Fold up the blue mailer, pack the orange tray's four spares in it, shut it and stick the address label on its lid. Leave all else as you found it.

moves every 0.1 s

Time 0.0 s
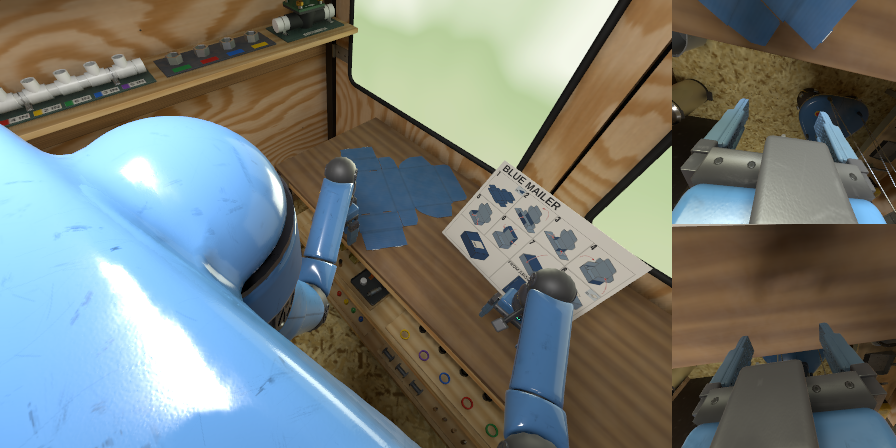C552 R607698322500600500563500423094e570639251 L504686390500600500563500423094e485652316 E551552

hold
E490501
E467503
E433505
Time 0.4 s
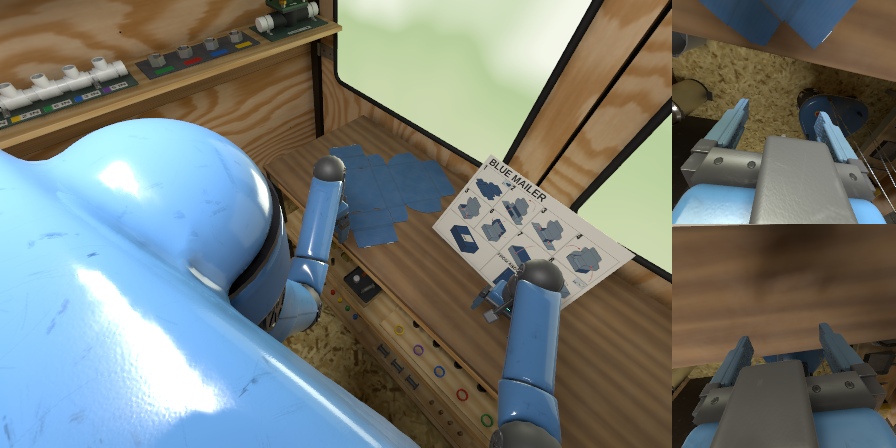C553 R600698330500600500569500428094e569639256 L492686390500600500569500428094e479652314 E547553

E401507
E378509
E369510
E376509
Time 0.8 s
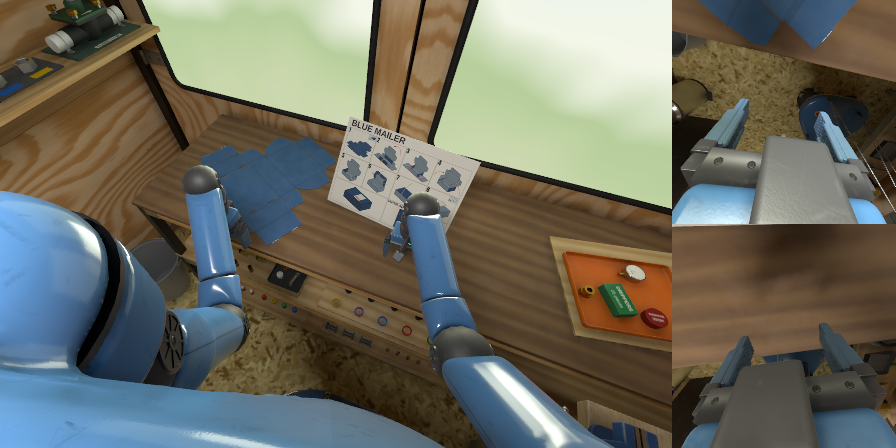C555 R540698366500600500596500471094e550638287 L417686365500600500596500471094e443651293 E517555

E399508
E434505
hold
hold
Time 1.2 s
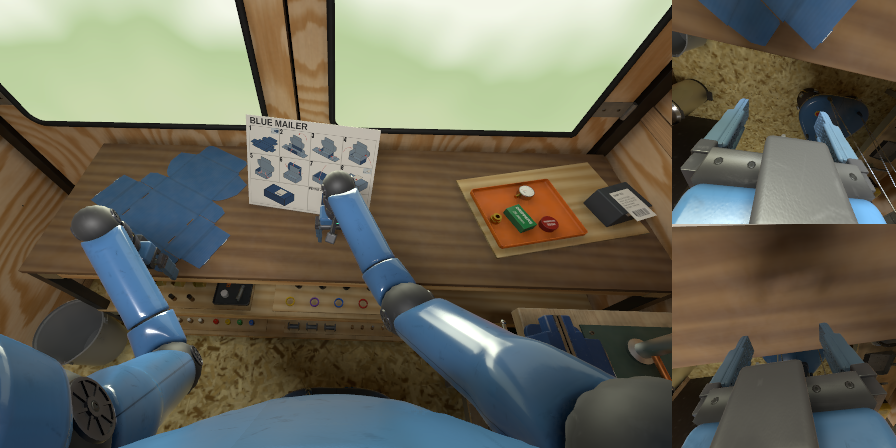C556 R501697372500600500600500500094e533638299 L383685336500600500600500500094e429651274 E500556

hold
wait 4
B500501500
B500505498
B500510497
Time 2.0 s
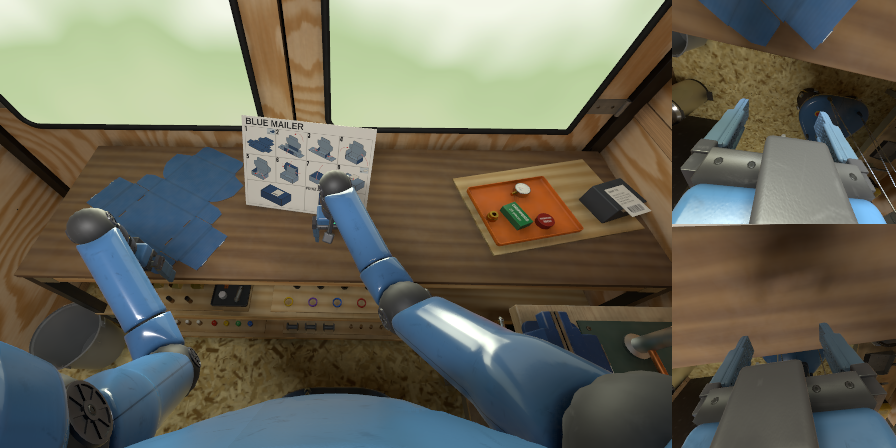C556 R500697372500600500600500501094e532638299 L382685335500600500600500501094e428651274 E500556

B500514495
L498501500 B500518494
B500522492
B501527491
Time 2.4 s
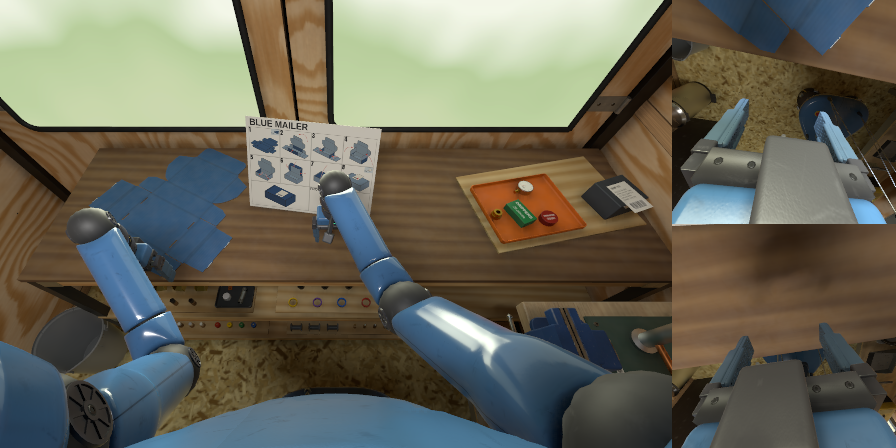C556 R500698372500600500600500501094e533638299 L382685335500600500600500501094e428651274 E500556

B501531490
B500534489
B500537487
B501541486
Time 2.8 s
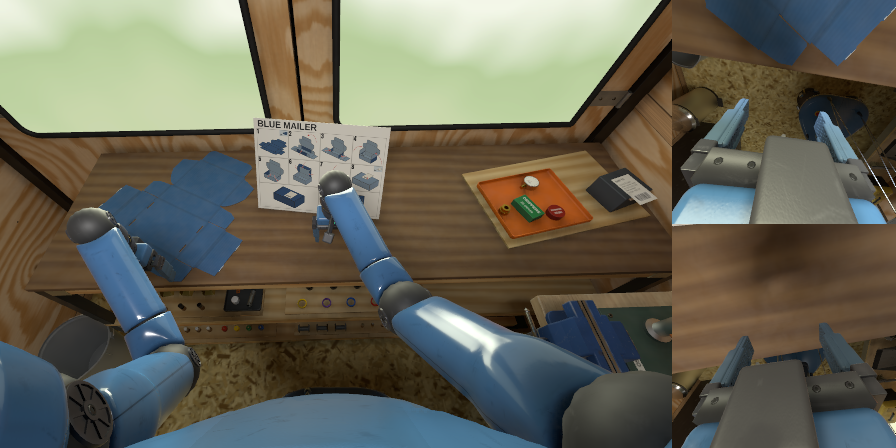C556 R500698372500600500600500501094e533638299 L382685335500600500600500501094e428651274 E500556

B501545485
B501547484
B501550483
B501552482
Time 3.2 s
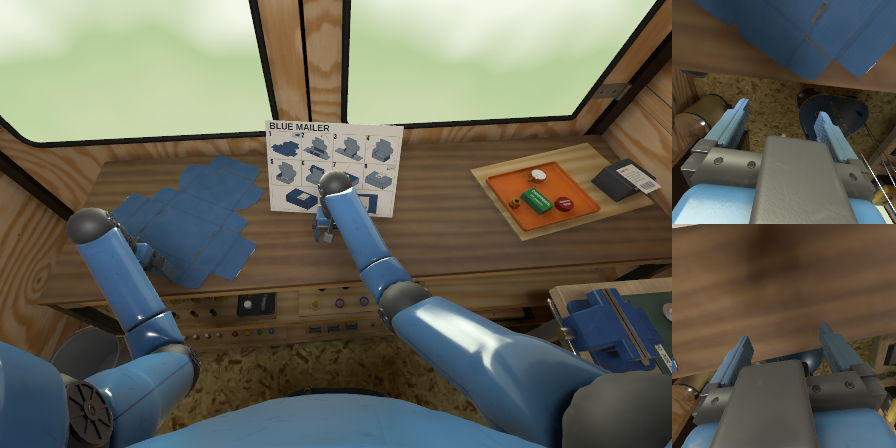C556 R500698372500600500600500501094e530638299 L382685335500600500600500501094e426651274 E500556

B501555481
B501556481
B501557481
B502559480
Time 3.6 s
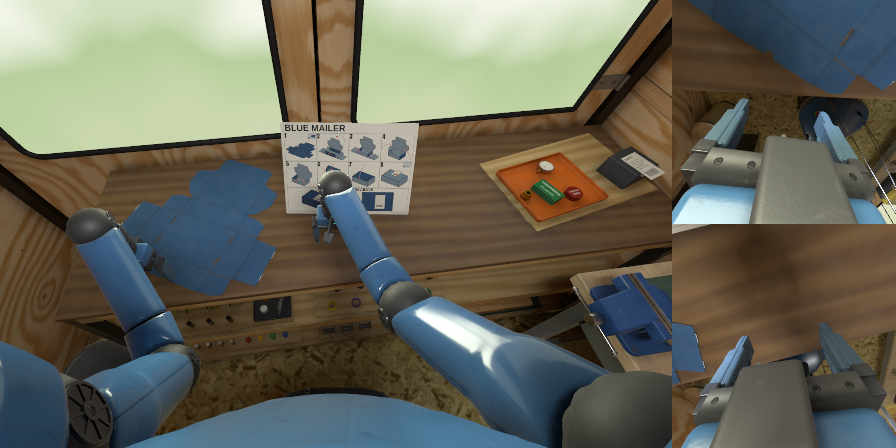C556 R500698372500600500600500501094e530638299 L383685335500600500600500501094e425651274 E500556

B502560480
B501560480
B501560480
B502560479
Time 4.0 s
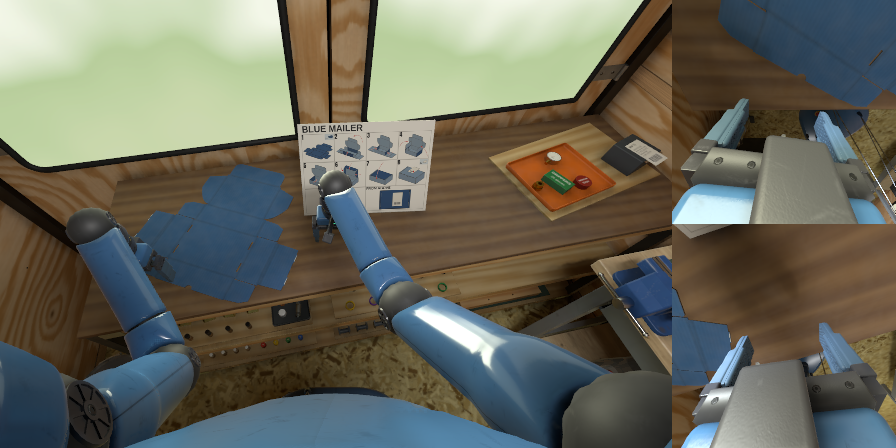C556 R500698372500600500600500501094e530638299 L383685335500600500600500501094e426651274 E500556

B502559479
B501558480
B501558481
B501556481
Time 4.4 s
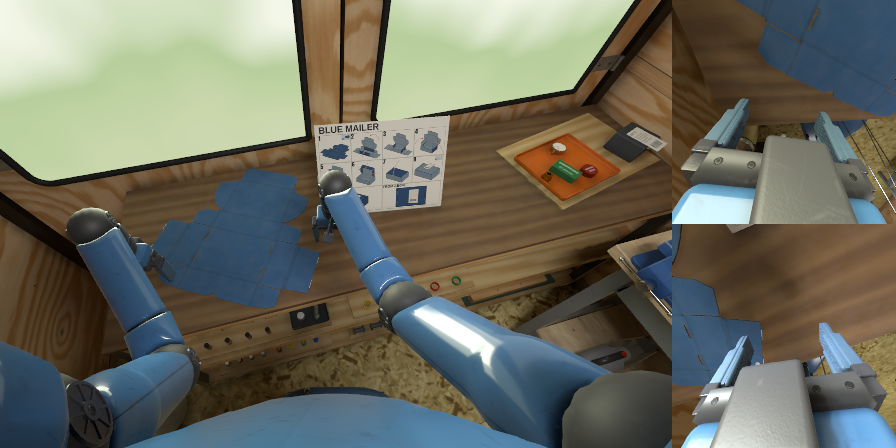C556 R500698372500600500600500501094e533638299 L383685335500600500600500501094e428651274 E500556

B501555481
B501552482
B501550483
B501547484
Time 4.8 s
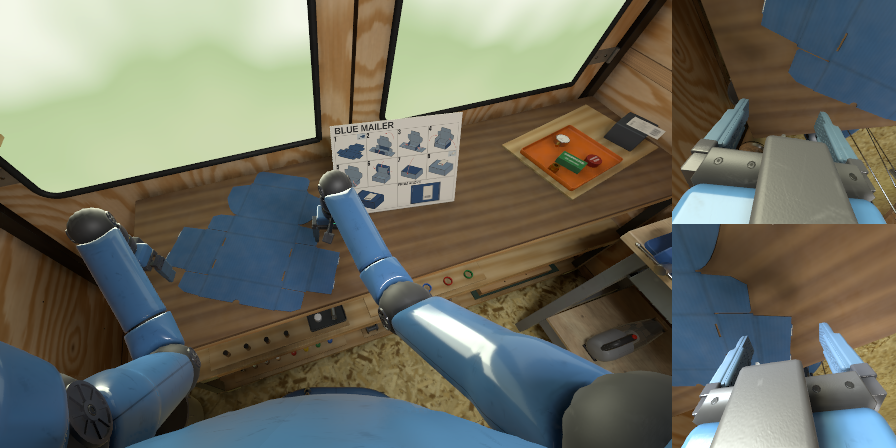C556 R500698372500600500600500501094e533638299 L383686335500600500600500501094e429651274 E500556

B501545485
B500541486
B500538487
B501534489
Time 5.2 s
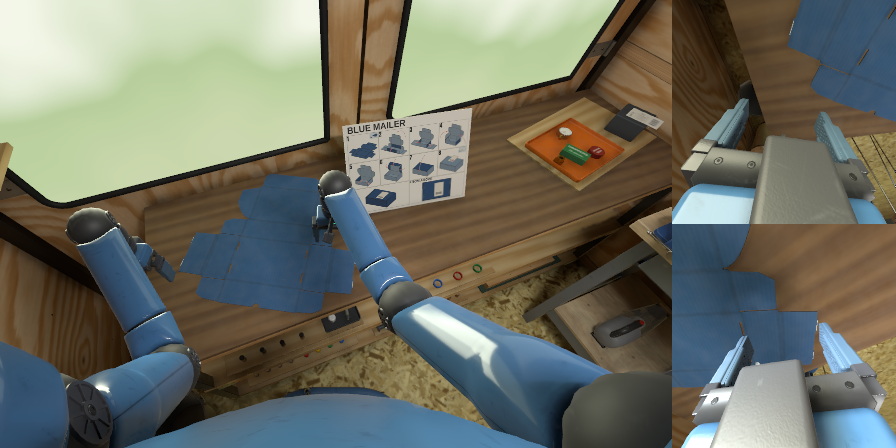C556 R500698372500600500600500501094e533638299 L383686335500600500600500501094e429651274 E500556

B501531490
B500527491
B500523492
B500518494
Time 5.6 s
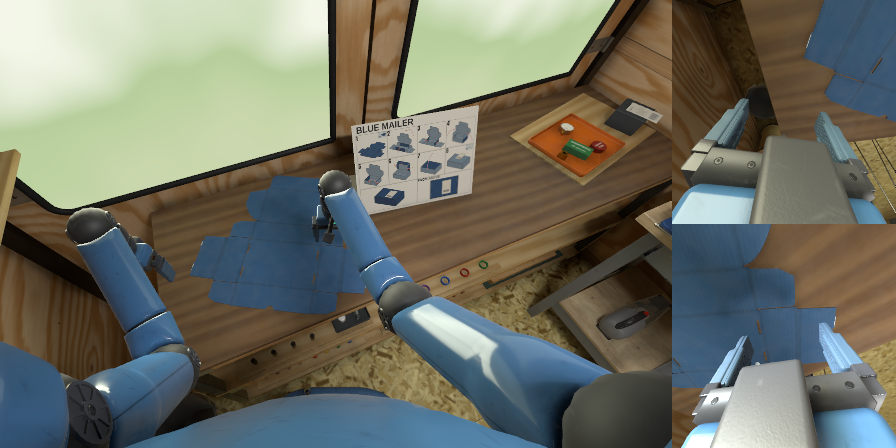C556 R500698372500600500600500501094e533638299 L383686335500600500600500501094e429651274 E500556

B500514495
B500510496
hold
hold
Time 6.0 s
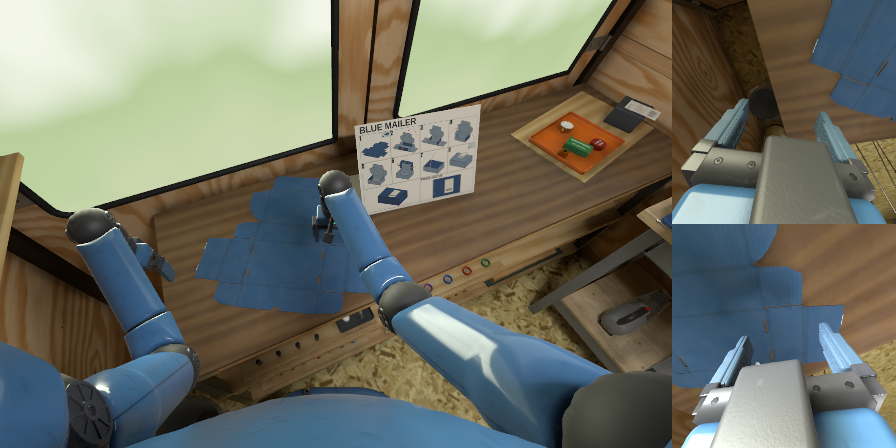C556 R500698372500600500600500501094e533638299 L383686335500600500600500501094e429651274 E500556

hold
hold
hold
hold
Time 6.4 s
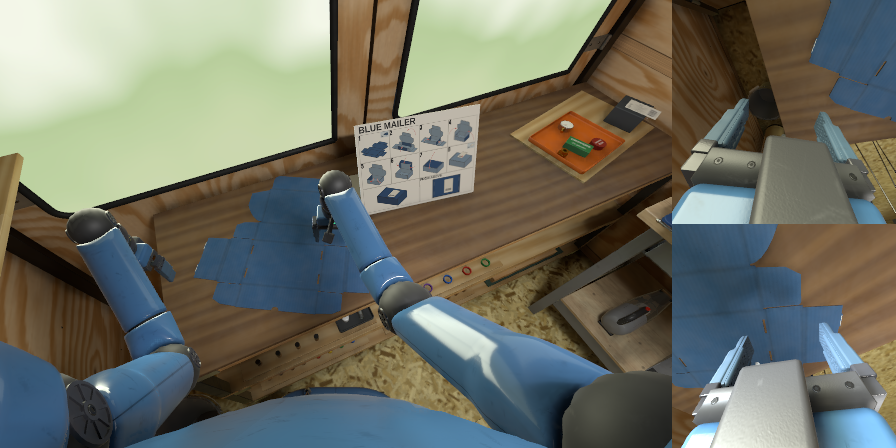C556 R500698372500600500600500501094e532638299 L382685335500600500600500501094e428651274 E500556

R473497501509487502460 L511507524502501500460
R447495502517474505460 L524514549504502500460
R438498501520470505460 L529516558505503500460
R442504501519472505500 L529516557505503500460
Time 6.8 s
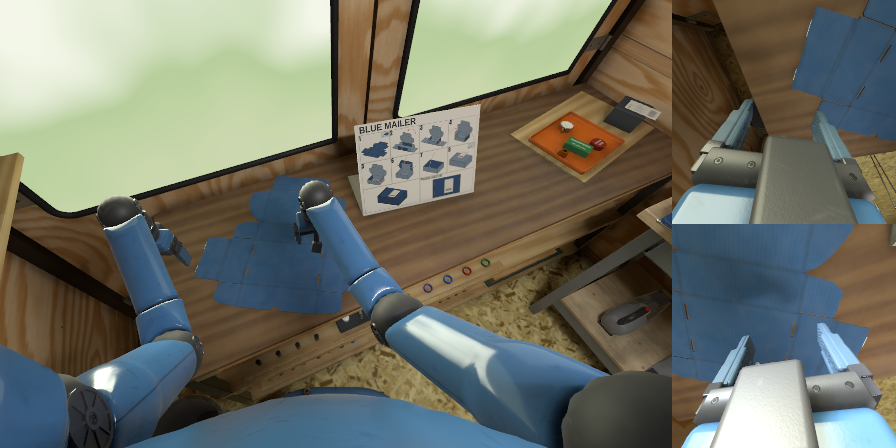C556 R482696373492598519595502531082e528640293 L391690351500600504600500498077e429648281 E500556

R458520500514480504460 L529516557506503499460
R477536500508489503460 L529516558506503499460
R491538499503495502460 L529516558506503500460
R498532500501499501460 L528516557506503500460
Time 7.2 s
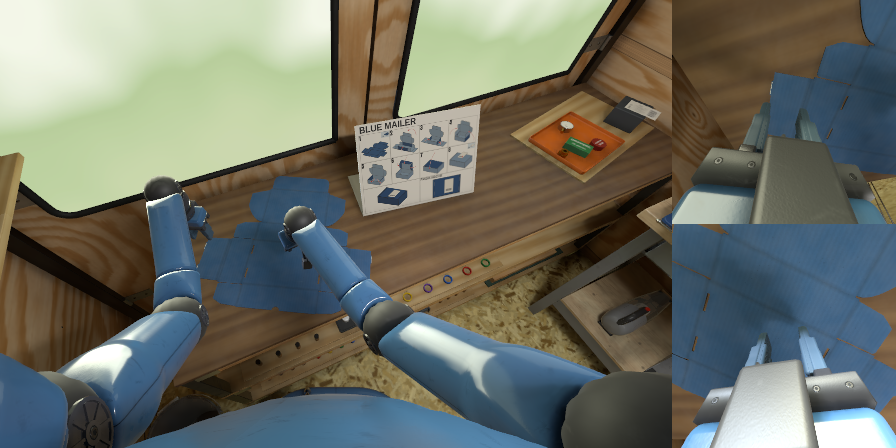C556 R470709373483594529587500550033e525640291 L403698377501599512600500493031e430642295 E500556

R501525500500500500467 L524522548505502500470
R500519500 L518529538504501500500
R500511500 L510532521503501500500
L503529507
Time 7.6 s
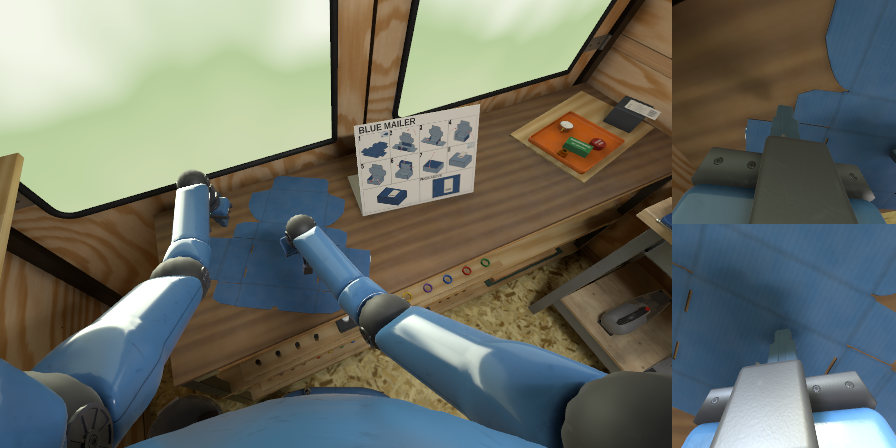C556 R469716374483594530587500550000e523638294 L411710393501599516600500491000e430631309 E500556

L500520501
hold
hold
hold
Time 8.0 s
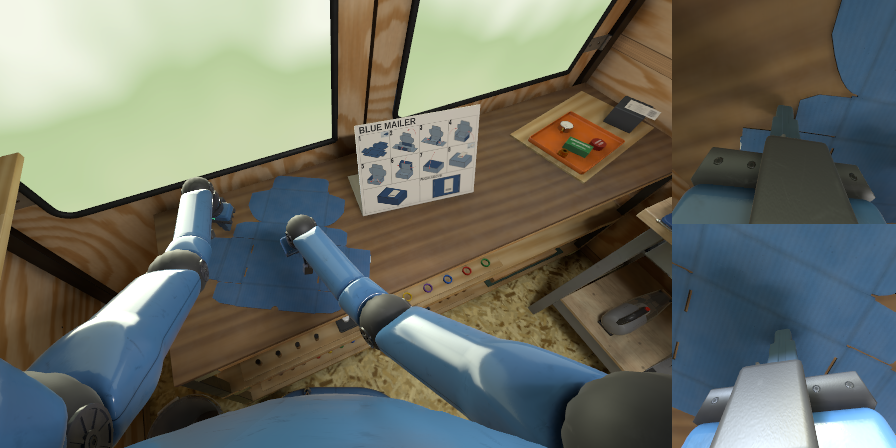C556 R469716374483594530587500550000e524638294 L411714393501598517600500491000e430630311 E500556

R501508497 L504507501
R501509497 L507512501
L510508501
L510502500
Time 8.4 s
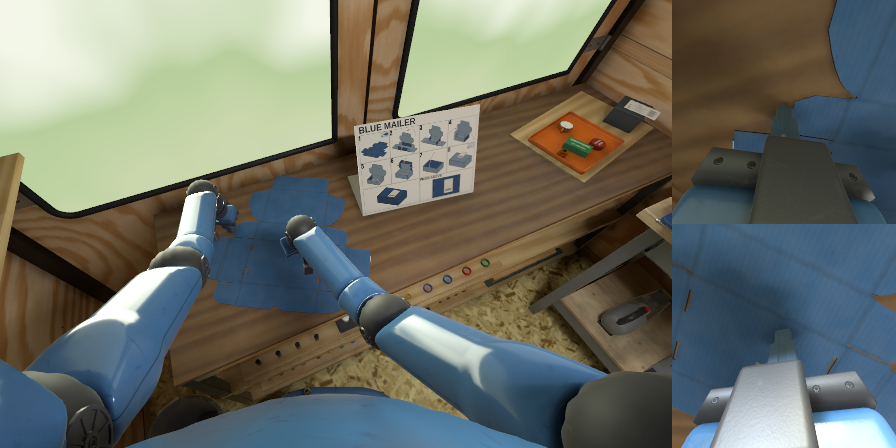C556 R469716374483594530587500550000e524638294 L414717393501598517600500491000e431629312 E500556

L507499500
L506496499
L507492499
L509489499
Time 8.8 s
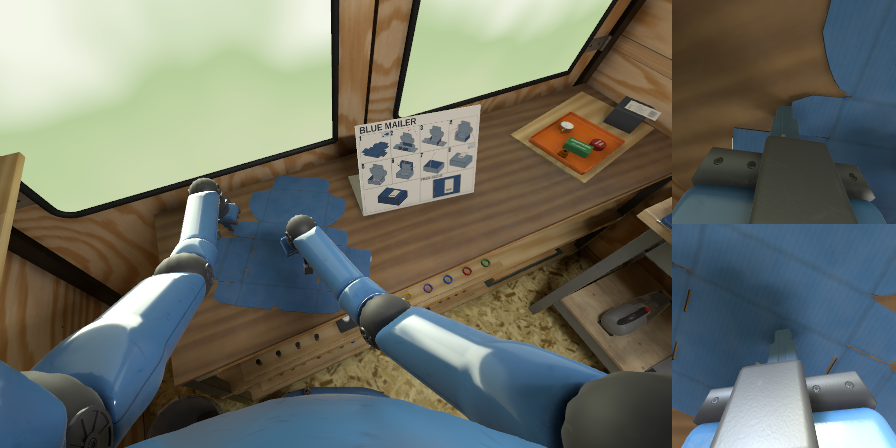C556 R470716374483594530587499550000e524638294 L415715393500598518600501491000e433631310 E500556

L511485499
L514483499499500498500
R500510498 L519483498499500495500
L524484498499500492500
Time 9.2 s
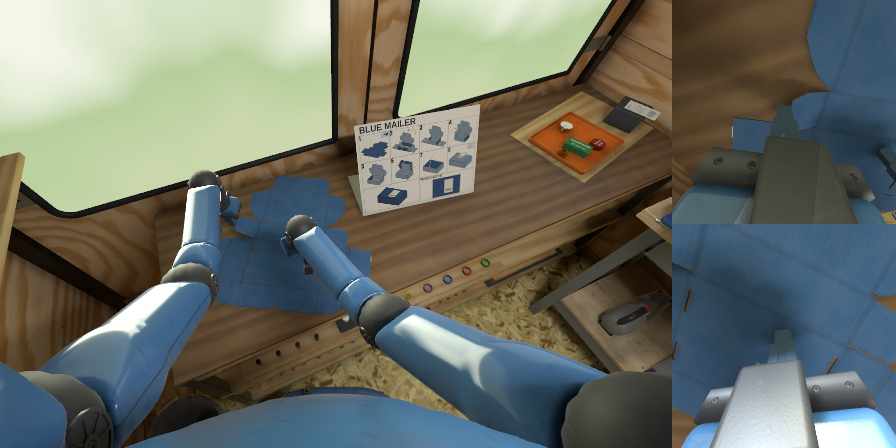C556 R470716374483594530587499550000e524638294 L419706393502598518600500491000e435635307 E500556

L531490497498500490500
L536498497498500488500
L538508497498500486500
L535511499499500486500
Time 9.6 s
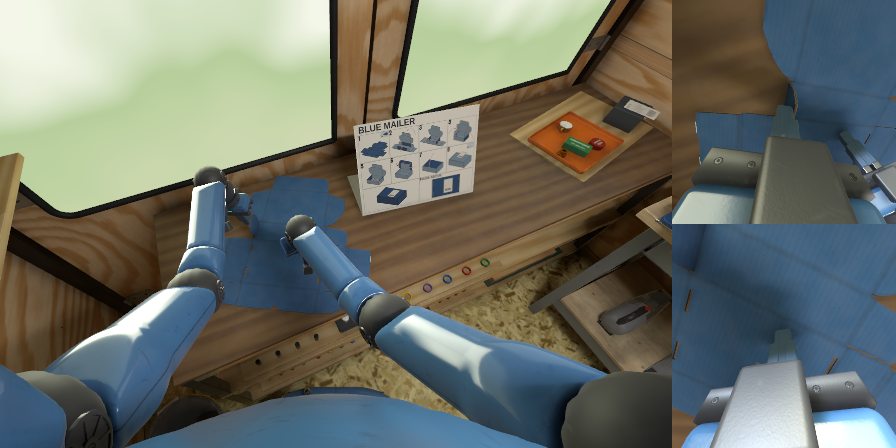C556 R469716374483594530587500550000e523638294 L433703392518597516598483491000e437636305 E500556

L531518498499500486500
L525522498499500486500
L517521500499500489500
L509516501499500493500
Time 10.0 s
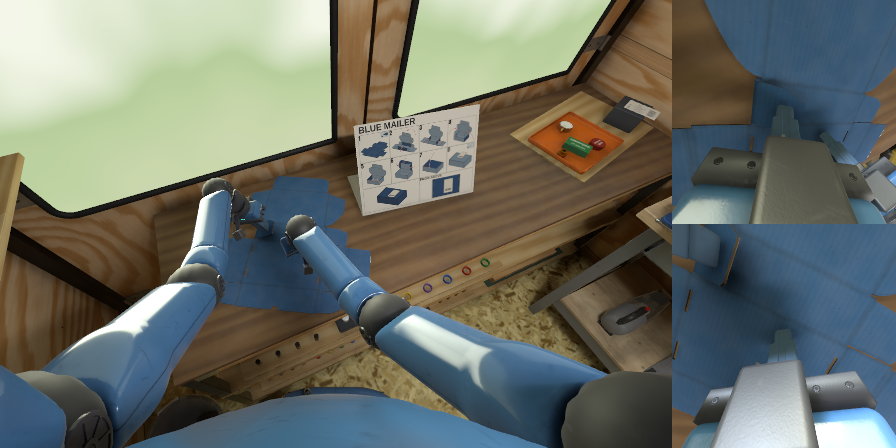C556 R469716374483594530587500550000e523638294 L444711391535593514594466492000e437634308 E500556

L504511500
L501507500
hold
L500502501
